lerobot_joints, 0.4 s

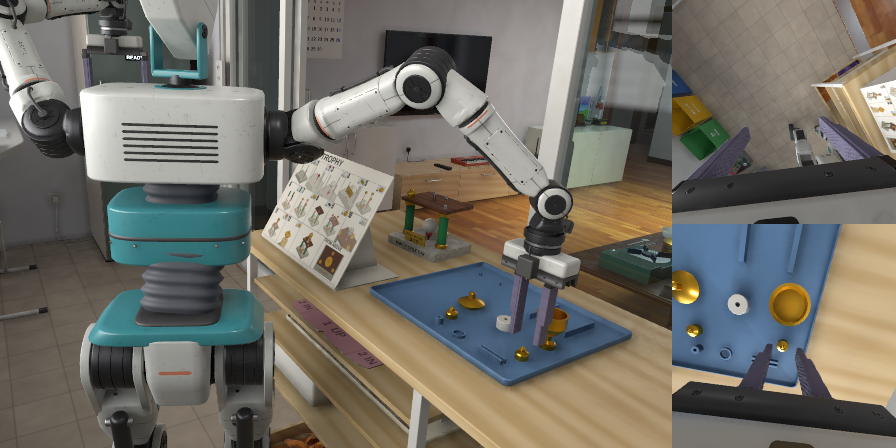R joints 52 144 -130 79 -31 47 -41, -210 -660 62, 0 0 -100, -88 -48 0, 43. L joints 141 31 -123 77 -49 99 -144, 476 223 382, 0 0 -100, 0 -100 0, 128. Torso joints 390. Base. Camera -1092 -178 567, 94 -12 -32, -11 -99 5
{"right_j1.pos": 52.5, "right_j2.pos": 144.1, "right_j3.pos": -130.2, "right_j4.pos": 79.2, "right_j5.pos": -30.7, "right_j6.pos": 47.2, "right_j7.pos": -41.4, "right_grip.pos": 33, "left_j1.pos": 141.3, "left_j2.pos": 31.0, "left_j3.pos": -122.7, "left_j4.pos": 76.9, "left_j5.pos": -48.7, "left_j6.pos": 98.7, "left_j7.pos": -143.5, "left_grip.pos": 100, "t1.pos": 390.2, "forward.pos": 0.0, "left.pos": 0.0, "turn_left.pos": 0.0}

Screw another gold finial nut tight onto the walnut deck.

{"right_j1.pos": 53.2, "right_j2.pos": 143.4, "right_j3.pos": -131.2, "right_j4.pos": 79.7, "right_j5.pos": -31.0, "right_j6.pos": 45.7, "right_j7.pos": -40.9, "right_grip.pos": 33, "left_j1.pos": 141.3, "left_j2.pos": 30.9, "left_j3.pos": -122.7, "left_j4.pos": 76.8, "left_j5.pos": -48.7, "left_j6.pos": 98.8, "left_j7.pos": -143.5, "left_grip.pos": 100, "t1.pos": 390.0, "forward.pos": 0.0, "left.pos": 0.0, "turn_left.pos": 0.0}
